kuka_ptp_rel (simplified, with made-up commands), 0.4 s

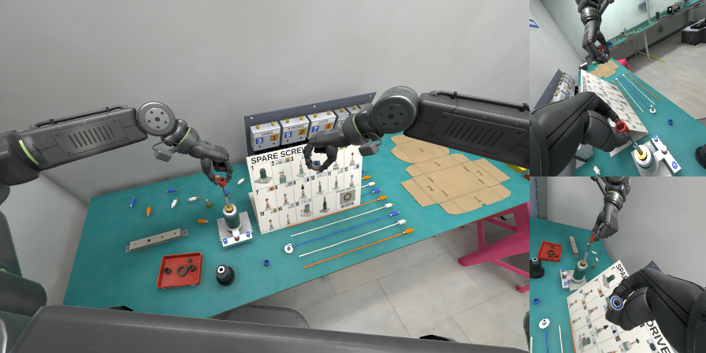R joints 99 52 -100 113 103 -49 -1, 464 -99 325, -14 6 -99, 50 87 -2, 14, tips 13 25 104, 20 51 105, 5 53 105, -9 36 47, -18 35 43. L joints 85 61 -92 111 115 -56 -23, 428 143 288, -28 -10 -96, -35 94 0, 5, tips 13 -28 104, 13 -54 105, 6 -38 53, -8 -35 47, -18 -34 43. Torso joints 788. Base. Head 4 52. Camera 129 6 701, 61 5 -79, 8 -100 0

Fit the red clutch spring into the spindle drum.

R: GRIP(0.0)
L: PTP_REL {A1 -4.60, A2 -0.32, A3 -1.50, A4 -0.86, A5 -2.51, A6 3.77, A7 -2.67}
L: GRIP(0.0)
